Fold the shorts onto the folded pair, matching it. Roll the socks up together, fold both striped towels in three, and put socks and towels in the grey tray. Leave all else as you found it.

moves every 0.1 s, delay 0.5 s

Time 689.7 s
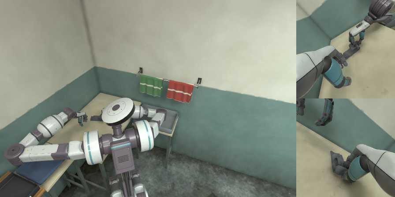C536 R378816592461590519419457540008t521539654i530567656m505567656e535792573 L340794545500600500482500402044t522474653i530410655m506409654e277746420

hold
hold
hold
Rt503529490
hold
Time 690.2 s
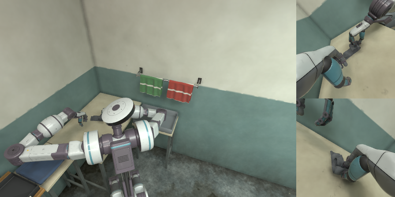C536 R378816592461590519419457540005t521540654i534563655m506567655e535792573 L340794545500600500482500402044t522474653i530410655m506409654e277746420

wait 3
R501501500499500498500
R501499500498499496500e497487506
R500497501497499493500
R500494501496498491500t503530490
R500493501495497489500
R501492502494497487500m501490495
R501491502494497486500
R501492502494496486500e481469512
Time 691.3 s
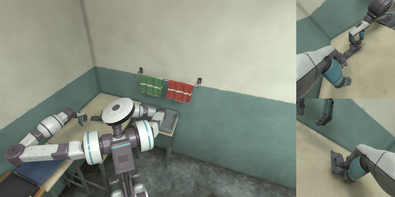C536 R379816592464592517418461541005t521539654i534562655m506567655e535790574 L340794545500600500482500402044t522474653i530410655m506409654e277746420

R500492501495496486500e479471511
R500493501495496486500e478475509
R499493501495496486500m500490495
R498492502495495486500
R496493501495495486500
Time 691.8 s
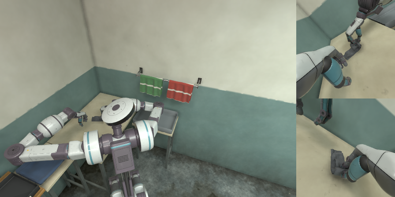C536 R380813592485599506409484539004t521539654i534561655m506566655e527776581 L340794545500600500482499402044t522474653i530410655m506409654e277746420

R493493501496495487500
R491493501496495487500
R490494501496494486500
R490495501497494486500
R489497500497495486500
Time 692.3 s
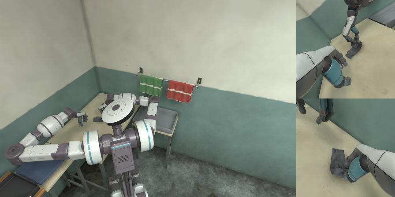C536 R381808593513599496406514531004t521539655i534561655m505565655e512761586 L340794545500600499482499402044t522474653i530410655m506409654e277746420

R488497500498495486500e458484499
R487498500498495486500e458484497
R485498501498496486500
R484499501498496486500
R484501500498495486500
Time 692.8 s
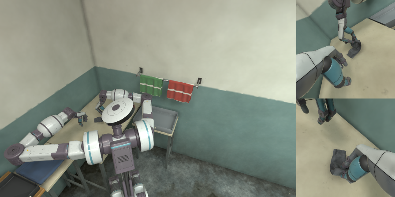C536 R377805593538592491410539519003t521539655i534561654m505564654e492754588 L340794545500600499482499402044t522474653i530410655m506409654e277746420

R483503500499495486500
R480505500500494486500
R479507500500494486500
R478509499500494487500
R479511499500494488500
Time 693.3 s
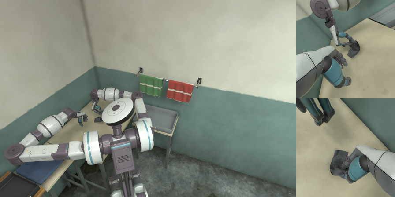C536 R370804593562578491422562510003t521539654i534560654m505564654e468748584 L340794545500600499482499402044t522474653i530410655m506409654e277746420

R482512499500494490500
R486511500501495493500e467503481
R490509500501497496500e478501486
R494507500501498497500
hold
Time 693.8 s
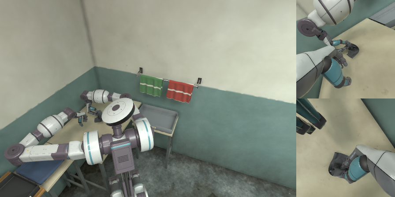C536 R360808594580560497440580501002t520540654i534560654m505564654e440748574 L340794545500600499482499402044t522474653i530410655m506409654e277746420

R499502500
hold
hold
hold
hold
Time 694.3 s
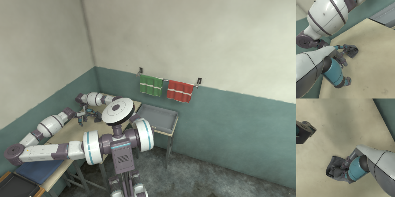C536 R355812594585553501447585499002t520540654i534560654m505564654e429750567 L340794545500600500482499402044t522474653i530410655m506409654e277746420

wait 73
R500500499
R499501496500498500500
R497501494500497501500
R496501492500497501500
R497501491500497501500
R497502491499497501500
R497502492499497500500
hold
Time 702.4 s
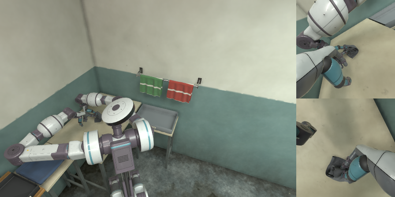C536 R355812593585553503447585498002t520540654i534560654m505564654e429750567 L340794545500600500482500402044t522474653i530410655m506409654e277746420

hold
R500500500
hold
hold
hold
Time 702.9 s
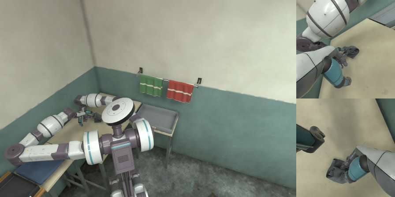C536 R353813589584554508446584494002t520540654i534560654m505564654e429750567 L340794545500600500482500402044t522474653i530410655m506409654e277746420

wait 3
R501497500500500501500
R501495500500500502500t503521493i495493497m501499498
R502495500t502503497i497509500m501514500
R502496500t501488499i497527501m501520501
R501496501t502484499i499525500m501517499
R501497501t501482500i498524498m500518500
R502497500t500492500i499510499m500510500
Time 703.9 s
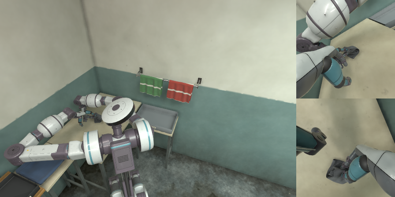C536 R353812589583555508445583495002t520540654i534560654m505564654e430749568 L340794545500600500482500402044t522474653i530410655m506409654e277746420

R502497500t500498501i500503500m499505501
Ri500499501
R499499500500500501500t500502500i500498500m500499500
R496498499500500502500
R492495499500500504500
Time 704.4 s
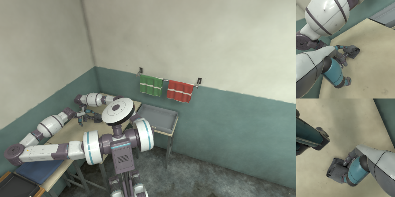C536 R354810589583556508444583494044t522525653i530590654m506588654e432748569 L340794545500600500482500402044t522474653i530410655m506409654e277746420

R490493499499500506500
R490491499499500508500
R490489499499500511500e513494508
R492488500499500513500e518492511
R496490501499501510500
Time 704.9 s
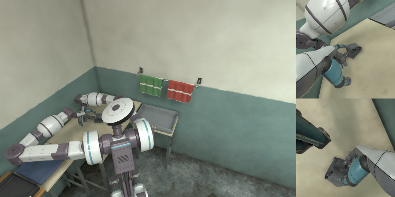C536 R353809589581558508443582494044t522526653i530590654m506590654e432748569 L340794545500600500482500402044t522474653i530410655m506409654e277746420

R500492502499503508500
R502494504499504508500
R504492506500505510500
R505490507500507512500
R505488507499508514500
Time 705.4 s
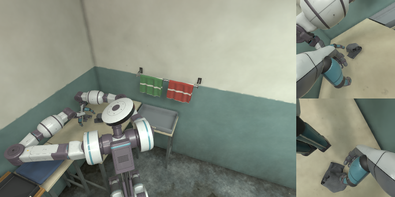C536 R347804588571570507430571493044t522526653i530590654m506590654e437745572 L340794545500600500482500402044t522474653i530410655m506409654e277746420

R506487508500508515500
R508488508501508516500
R510489507501508515500e543504513
R513490505501508515500e544504512
R516490504502508515500
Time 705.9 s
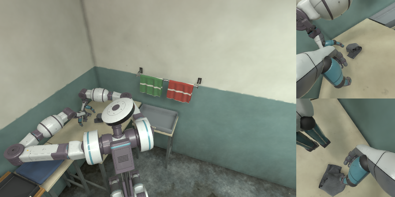C536 R348800590557582502418557499044t522526653i530590654m506590654e449745578 L340794545500600500482500402044t522474653i530410655m506409654e277746420

R519490503502509515500
R521489502502509515500
R522490500502508514500
R523491498501508511500
R523494496501507508500e537503500
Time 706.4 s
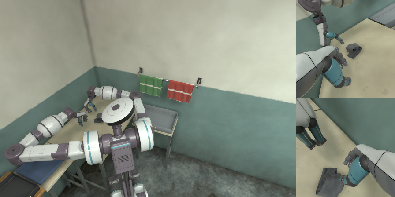C536 R352794594529596497405529515044t522526653i530590654m506590654e476748586 L340794545500600500482500402044t522474653i530410655m506409654e277746420

R519495496501505505500
R514497496501504503500
R507499497
hold
hold
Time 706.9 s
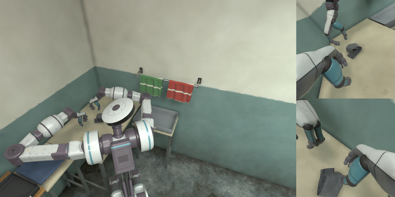C536 R361789594505600498405506530044t522526653i530590654m506590654e496752588 L340794545500600500482500402044t522474653i530410655m506409654e277746420

hold
R506500500501499500500t500501500i500499500m500499500 L501499501501502500500t500498500i500502500m500501500
R514500499502498501500t500502500 L503499502502503500500t500497500m501500500
R523500498503497502500t500510498i500494499m500497499 L505498504503505501500t501489498i500507499m500503500
R531500497504495502500t499500500i501500500m499500500 L506497505505508502500t500499500i500501500m500502500
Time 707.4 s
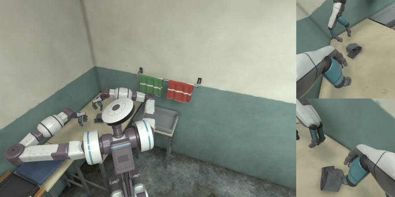C536 R367787592499600500406500535044t522526653i530590654m506590654e505752588 L340794545500600500482500402044t522474653i530410655m506409654e277746420

R539499497505494503500t500507499i500495499m500497499e545502493 L507496507506510502500
R545498497506493503500t500496501i500502501m500500501e553502489 L507496507507512502500t499505501
R547498497506493503500e554504486 L508495508508513502500
R547497496506492504500e555504482 L509494508508513502500
R546497496506492504500 L508494508508513502500
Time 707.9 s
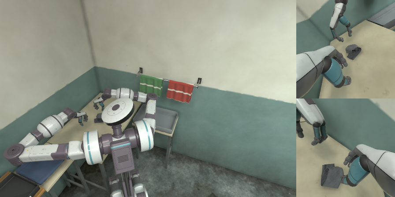C536 R375787592498600504405497532036t522531652i530587654m506588654e516754586 L341793547499600503476503403035t522468653i530414654m506411654e277746420

R544496497507492503500 L508493509508514502500
R542496498507492503500 L508493509508514502500
R540495498506492504500 L508492509509514502500
R538495498506492504500e543499473 L507492508509514502500
R535493499507492504500e539497473 L507492508508514502500e500497504
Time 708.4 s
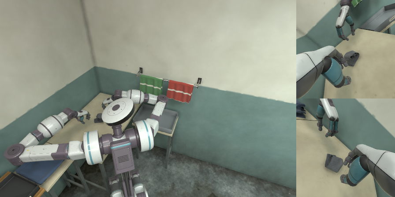C536 R396786590490599514403488519039t521529653i530588655m506588655e539756580 L345791551497599516456514411040t521472653i530412654m506412654e277746421

R532493499507492503500e536498473 L507491509508514502500
R530493500506492503500e533498473 L507490509508513502500
R528494500506492504500 L506492508508513502500
R525492501507492504500 L506491509508514502500
R522492500507492504500 L506490509508514502500
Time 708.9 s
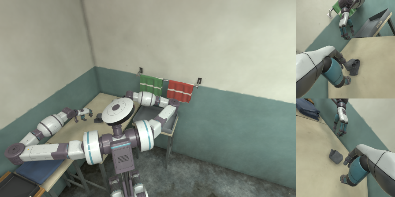C536 R418783589480595525402479502040t521528653i530588655m506588655e565757566 L350786556500594533433524430040t521472653i530412655m506412654e277746422

R520492501507492504500 L506490509508514502500
R517492501507492504500 L506490508508514502500
R514492502507492504500 L505489508508514502500
R512492502507492504500 L505489509508514502500
R509492502507492504500 L505489509509514502500
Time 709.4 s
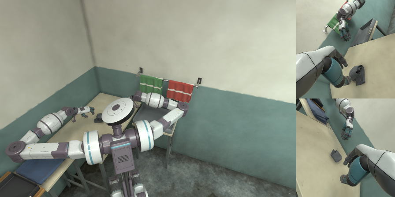C536 R434779589469589535405473484040t521528653i530588655m506588655e583757551 L354781561506588546417530454040t521472653i530412655m506412654e277744426

R506492502508492504500 L505490509510513502500
R503491502509493505500 L504490508511510502500
R502490502511494506500 L504488508513507502500
R501489502513495506500 L505488507515506501500
R498488502514496507500e505499493 L506487506516505500500
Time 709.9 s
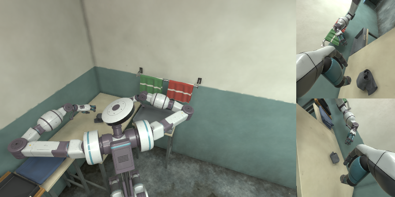C536 R442774589457580541411469466040t521528653i530588655m506588655e592757541 L358774566517581557407532482040t521472653i530412655m506412654e276744432

R496487503514496507500 L505487507516504500500
R495486504515496507500 L504486507516504501500
R493485504515495507500 L504485507516504501500
R491484504514495508500 L504485507516504501500
R489484505513496508500 L504485508515505500500
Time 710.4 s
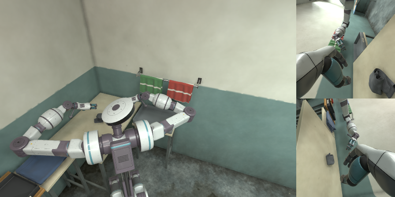C536 R444768591444567549419470449040t521528653i530588655m506588655e595758536 L361767572526567570405530507040t521472653i530412655m506412654e276746436

R488486506512496506500 L503486507514504500500
R489488506511497505500 L502489506512503500500
R491490504508498504500e494506507 L502491504509503500500e500511504
R493493502505498503500e496504505 L502493502506502500500e500510504
R496497501503499502500 L501497501503501500500
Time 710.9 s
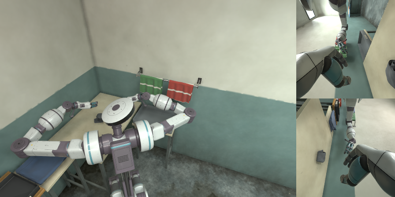C536 R440759593432543559428476435040t521528653i530588655m506588655e595760536 L363758576531544584406524522040t521472653i530412655m506412654e276749436

hold
hold
hold
hold
B500500499
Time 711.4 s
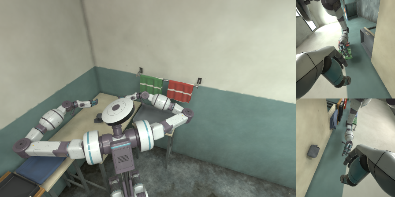C536 R434752596425526561434482427040t521528653i530588655m506588655e591765540 L365752579537526589407518533040t521472653i530412655m506412654e276754439

B500500496
B500501493
L500500500 B500501491
B500500489
B500500487
B501501485
B501501484
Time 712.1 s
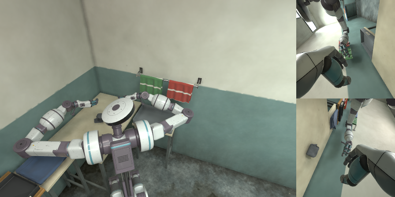C536 R435752596426525562433482428040t521528653i530588655m506588655e593765538 L366751580538526589408518534040t521472653i530412655m506412654e276754441

B500501483
B500501483
B501500484
B501500486
B500501487
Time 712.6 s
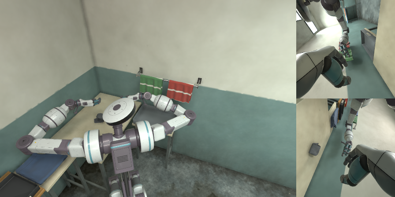C536 R443752597429525566430482431040t521528653i530588655m506588655e598765531 L373751584542526587409518538040t521472653i530412655m506412654e276754450

B500501488
B500500490
B500500493
hold
hold
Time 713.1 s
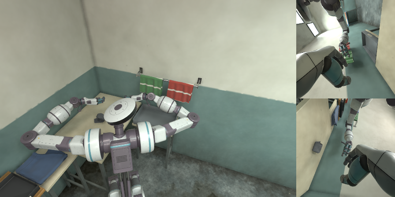C536 R453752597433525570426482435040t521528653i530588655m506588655e603765523 L382751588547526584412518543040t521472653i530412655m506412654e278754460

hold
hold
hold
hold
hold
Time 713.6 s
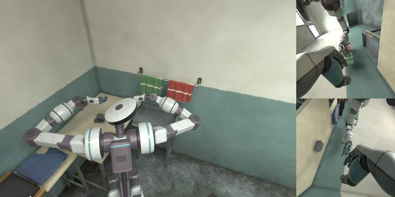C536 R457752597435525572424482437040t521528653i530588655m506588655e605765520 L387751590549526583413518546040t521472653i530412655m506412654e278754464

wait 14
B499498494
B498494480
B496488463
B494483449
B492480439
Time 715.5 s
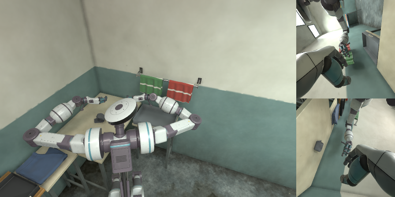C536 R457752597435525572424482437040t521528653i530588655m506588655e605765520 L386751590549526583413518546040t521472653i530412655m506412654e278754464

B491479434
B492480436
B493482443
B494486454
B496490469
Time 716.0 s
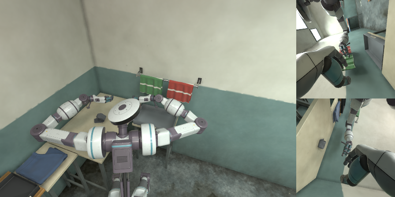C536 R483752594444525579417482447040t521528653i530588655m506588655e624765494 L412752596559526576419518556040t521472653i530412655m506412654e292754488

B498496486
hold
hold
hold
hold
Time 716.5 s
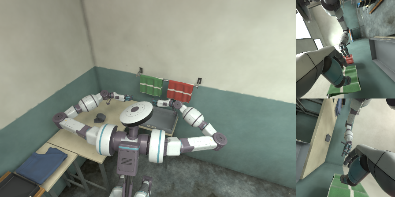C536 R526752582461525589408482465040t521528653i530588655m506588655e641765461 L457751598573526563432518571040t521472653i530412655m506412654e313754513

hold
hold
hold
R499500503 L502501504500501500500
R499501505500501500500 L505501508500502500500
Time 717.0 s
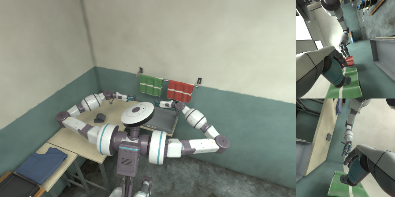C536 R529752580463525589407482467040t521528653i530588655m506588655e642765457 L460752598575526561434518573040t521472653i530412655m506412654e316754516

R498502509500502500500 L508502514500503500500e510512516
R498502512500503500500 L510503519500503499500e514518521
R498503517500503500500 L512504524500504499500e519521526
R499504520500504500500 L513503527500505500500e524525530
R500504522500504500500 L514503528500505500500e527527530
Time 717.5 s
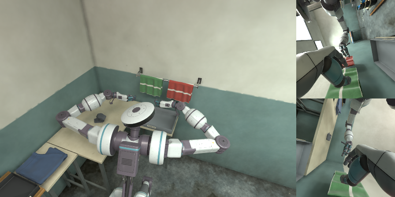C536 R530752580463525590407482467040t521528653i530588655m506588655e642765457 L461751598575526561434518573040t521472653i530412655m506412654e317754517

R501505522500504500500 L514503528500505499500e529528529
R502504523500504500500 L514502529501505499500e532529528
R504505524500503499500 L513503529500504499500e534529527
R506505527 L513503529500503499500e535527525
R507506527500501500500 L512503528500502500500e533519523
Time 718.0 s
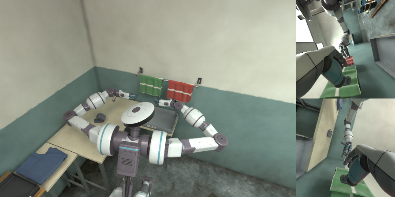C536 R529753589469525592405482473040t521528653i530588655m506588655e641765465 L468753610580526554441519579040t521472653i530412655m506412654e329767533

R506505525 L511501525500501500500e526509518
R505503521 L510500520e519502514
R503501515 L507500515500500499500e513499510
R502500510 L505500510
R501500505 L503500505
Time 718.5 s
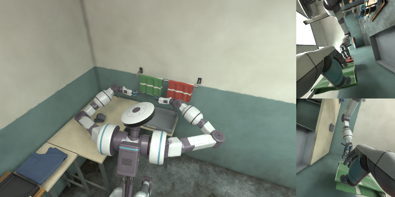C536 R531756601473526593404483477040t521528653i530588655m506588655e639767472 L475754623585524547448520583040t521472653i530412655m506412654e344779545

hold
hold
hold
hold
hold
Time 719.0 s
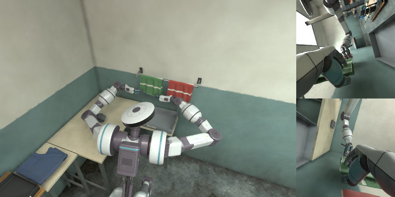C536 R533757612474525593404482478040t521528653i530588655m506588655e636770479 L480755634586523545450520584040t521472653i530412655m506412654e355781552

hold
R501499500
hold
hold
hold
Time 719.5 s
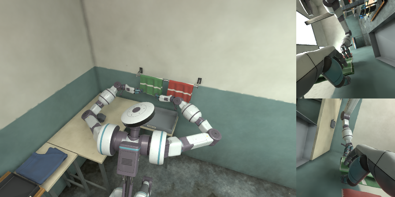C536 R533757612474525593404482478040t521528653i530588655m506588655e635770479 L480755634586523546450520584040t521472653i530412655m506412654e355781552

R497500501 L504500500
R495499501 L507500500
R494499501500499500500 L508501499
R494499501 L507500498
R494499501500499501500 L504500496
R493499501500498501500 L501500494
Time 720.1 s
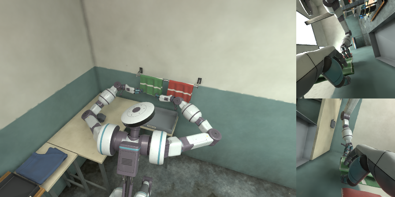C536 R534757612474525593404483478040t521528653i530588655m506588655e635770480 L480755634586523546450520584040t521472653i530412655m506412654e355782552

R493500501 L499500492
R494500501501499500500 L500500491
R494500500501498501500 L502500491
R494501500500498501500 L505500491
R494501500 L507500492e497497499
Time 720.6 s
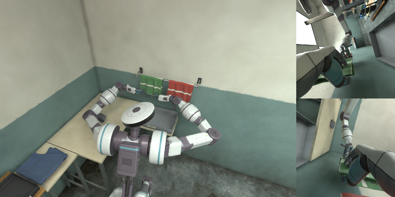C536 R531757613473525593404482477040t521528653i530588655m506588655e635771482 L484755633586523546450520584040t521472653i530412655m506412654e357782553

R494499500500499500500 L507500493e498497500
R495499499500498501500 L506499495
R497500500500498501500 L505500497
L503500499
hold
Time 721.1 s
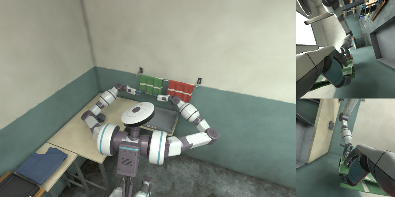C536 R527757613469524592406481473040t521528653i530588655m506588655e633773484 L484755628586523546450520584040t521472653i530412655m506412654e354783551

R499500500
hold
hold
hold
hold
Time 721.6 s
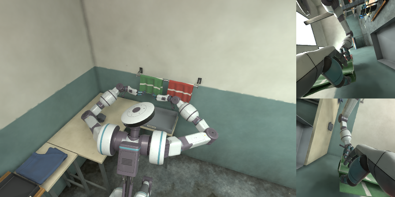C536 R525756613467524591406480471040t521528653i530588655m506588655e632774486 L488755626586523546450520584040t521472653i530412655m506412654e354782551

hold
hold
hold
hold
R500500501501497500500e498504502
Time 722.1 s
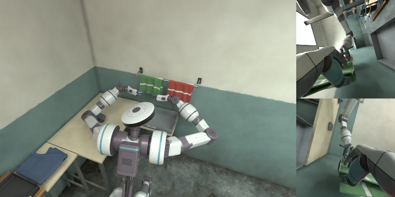C536 R524756613467524591406480471040t521528653i530588655m506588655e632774486 L487755626586523546450520584040t521472653i530412655m506412654e354782551

R499500503501495501500
R498501504
R497500503500499501500
R497499501
hold
R500500500
hold
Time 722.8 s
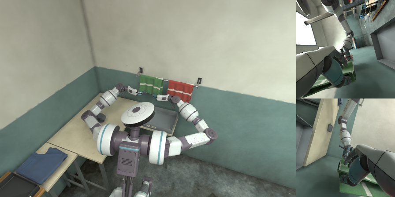C536 R524757614462523590408480467040t521528653i530588655m506588655e631776487 L487755626586523546450520584040t521472653i530412655m506412654e354782551

hold
hold
hold
hold
hold
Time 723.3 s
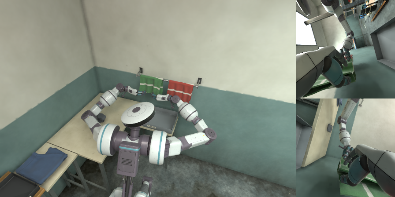C536 R523756614462523590408479466040t521528653i530588655m506588655e630777488 L487755626586523546450520584040t521472653i530412655m506412654e354782551

R501500500t500502500i500496500m500497500
R502501501t500505500i500494500m500494500
R503501500i500494500
Rt500504500i500494500m500494500
R502500499t500504500i500494500m500494500
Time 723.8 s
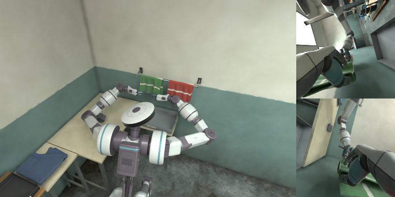C536 R523756614462523590408479466040t521528653i530588655m506588655e630777488 L487755626586523546450520584040t521472653i530412655m506412654e354782551

R502501499i500494500m500494500
R502501499t500504500i500494500m500494500
R502501499t500504500i500494500m500494500
R503500499t500504500i500493500m500494500
R502500499t500504500i500493499m500494499
